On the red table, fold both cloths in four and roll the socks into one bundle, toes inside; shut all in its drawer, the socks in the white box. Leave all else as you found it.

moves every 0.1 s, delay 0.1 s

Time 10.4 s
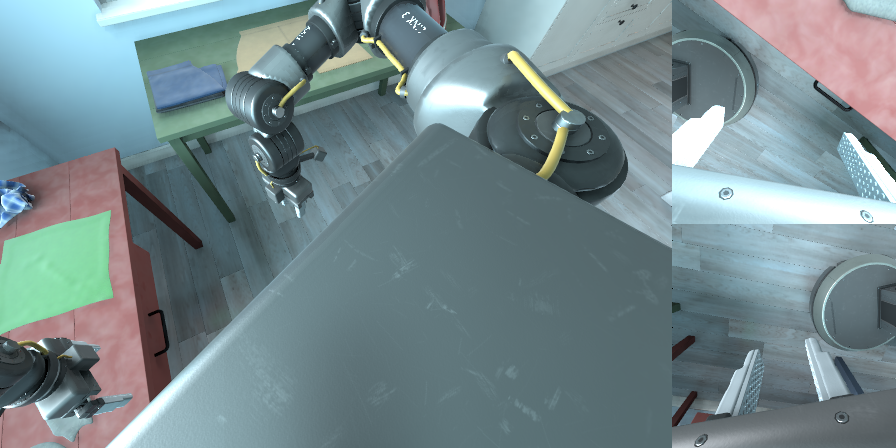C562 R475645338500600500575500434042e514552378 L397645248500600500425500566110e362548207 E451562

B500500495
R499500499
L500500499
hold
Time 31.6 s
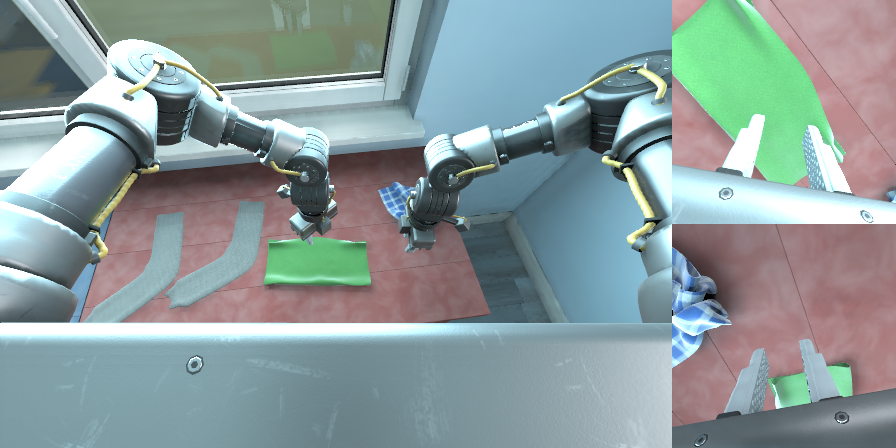C561 R555664326500600500500500400032e607557326 L494665333499600500582501558039e449558333 E500561

R547488487e551497472 L557488495500538499503e549498490
R547488486e549494469 L557488495500538500500e547503487
R537490489500499500500 L545490495501530500500e538502488
R518495494 L522495497501515500500
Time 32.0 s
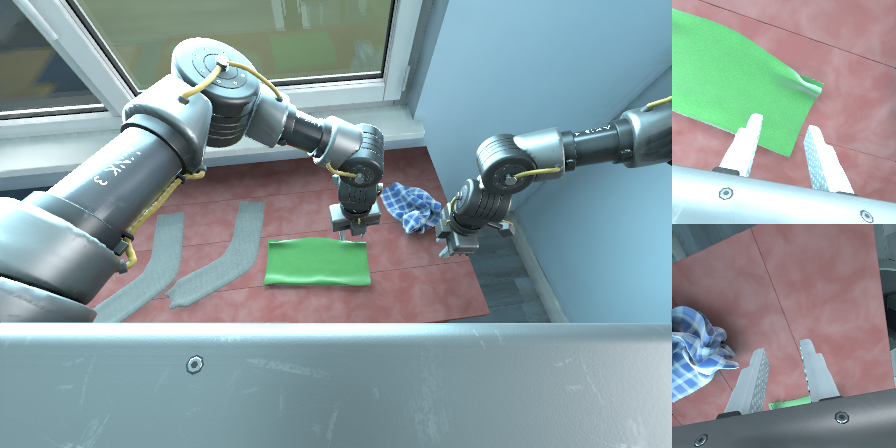C561 R574659321499600500500500400032e626555314 L518660331499600500600501507042e468558329 E500561

hold
R497500501 L497501501500500499500
hold
hold
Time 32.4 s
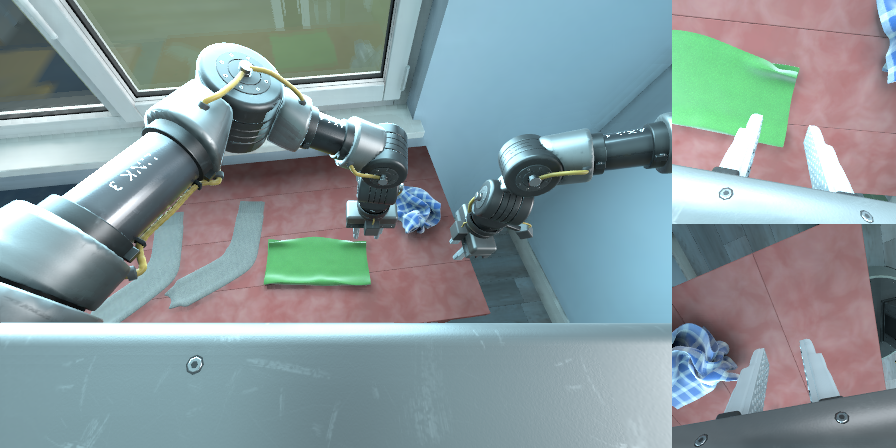C561 R577658320499600500500500400032e627554313 L521660331500600500600500500042e470558328 E500561

hold
R502500499 L502499499
R501500500 L501500499
L500500500
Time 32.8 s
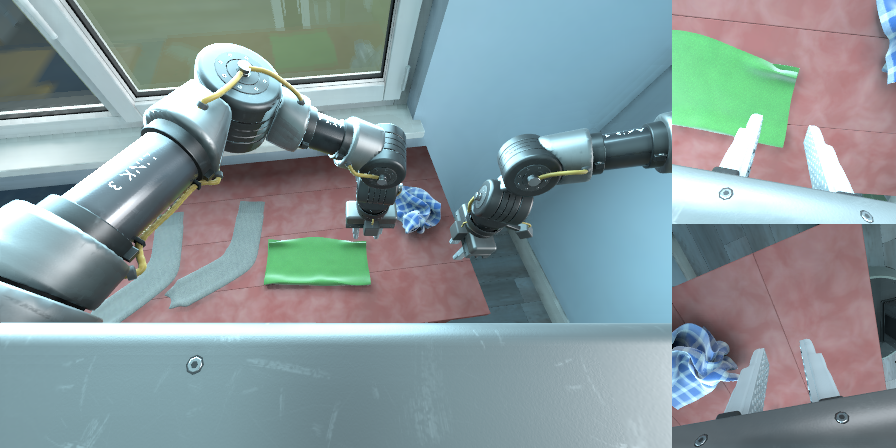C561 R577659320499600500500500400032e627554314 L521660331500600500600500500042e469558329 E500561

hold
hold
hold
L500518495500500501500e501523496
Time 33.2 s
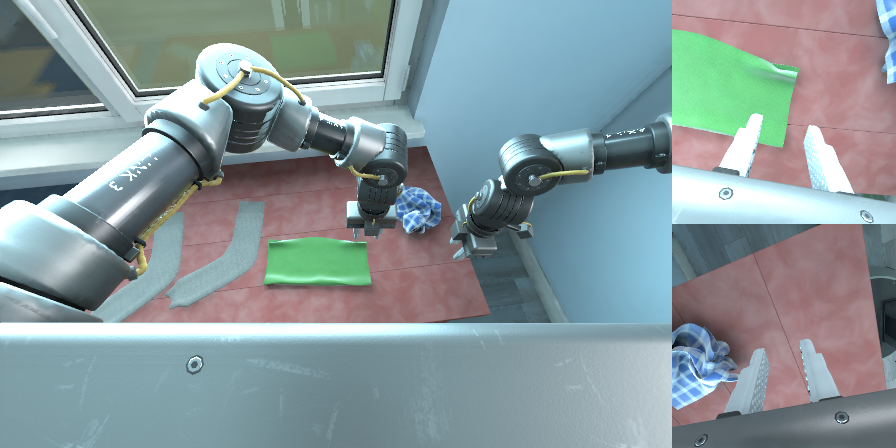C561 R577659320499600500500500400032e627554313 L521660330500600500600500500042e469558328 E500561

L500537491500500502500e502545490
L500548488500500502500e506549486
L499547489500500502500e508544484
L500544489500500502500e508541482
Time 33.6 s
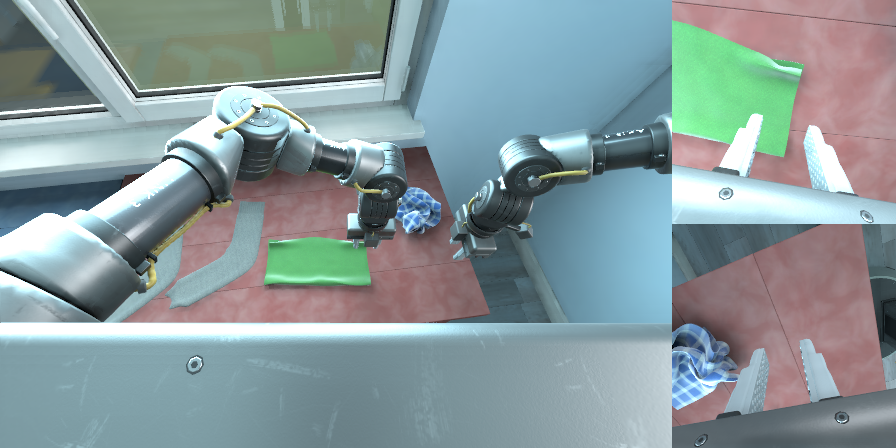C561 R577659320499600500500500400032e627555313 L522675327497600500600503500042e472576323 E500561

L500540490500500502500e507539481
L500531493e506528484
L499522497
L500511500
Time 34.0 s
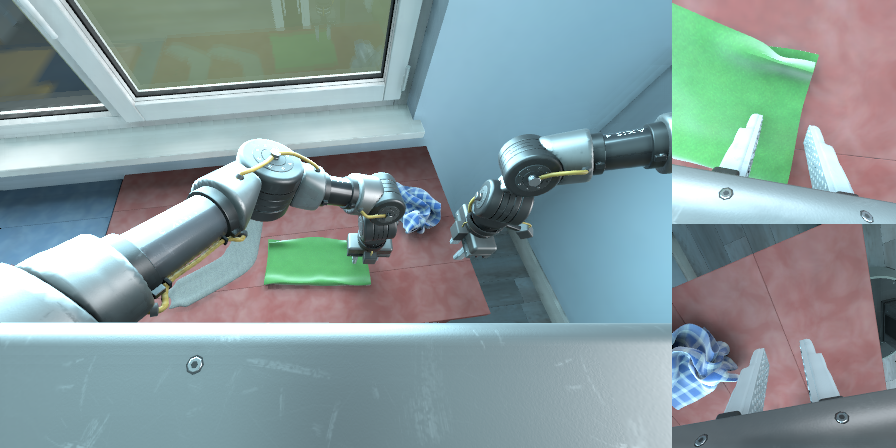C561 R577659320499600500500500400032e627554313 L521690324495600499600505500042e474589317 E500561

L500504500501500500460
L500502501500500500460
hold
hold
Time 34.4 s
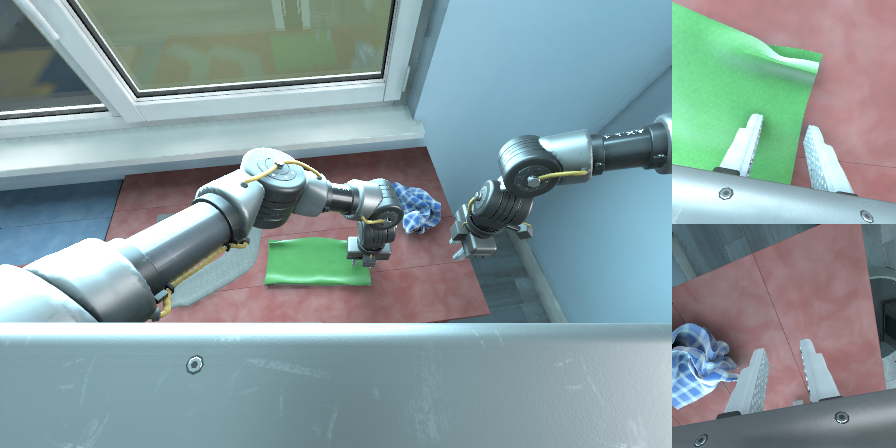C561 R577659320499600500500500400032e627555314 L522691324495600500600505500029e475589317 E500561

L499501500
hold
L498501500500500499500
L492493500500500493500
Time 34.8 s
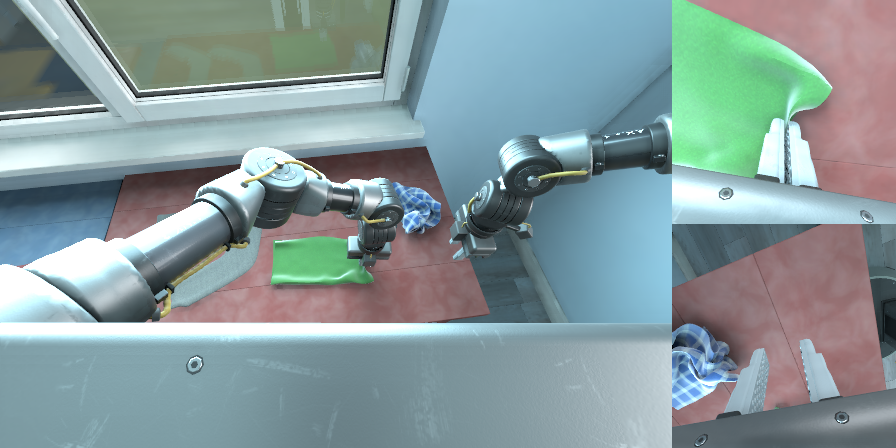C561 R577659320499600500500500400032e627555313 L521691324495600500600505500002e474589317 E500561

L485484500500500487500
L480476501500500483500
L482475500499500483500
L489483500499500489500
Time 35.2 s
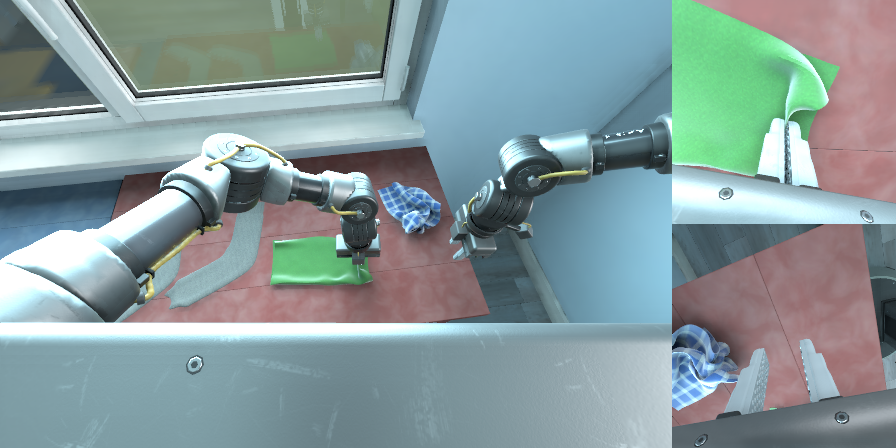C561 R577659320499600500500500400032e627555313 L516685324513599500599487499002e450586325 E500561

hold
L502498499500500499500
hold
L499500501
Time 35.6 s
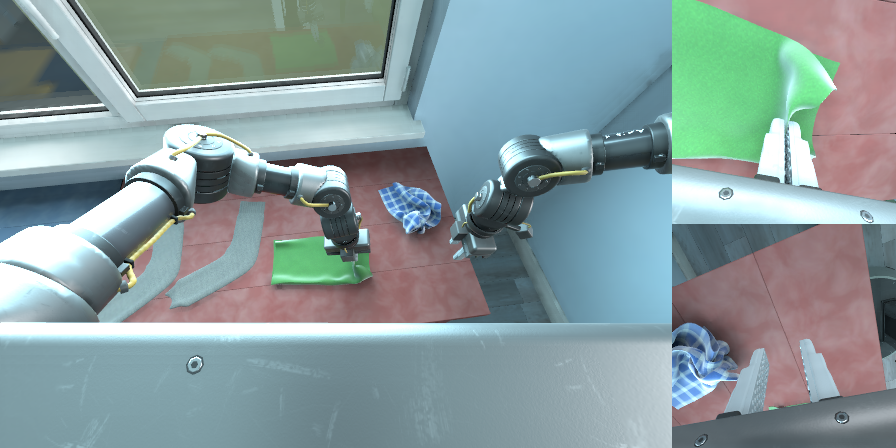C561 R577659320499600500500500400032e627555313 L514682324519598500598481500002e445586326 E500561

L498500501
hold
L491498500500500493500
L478496500500500483500
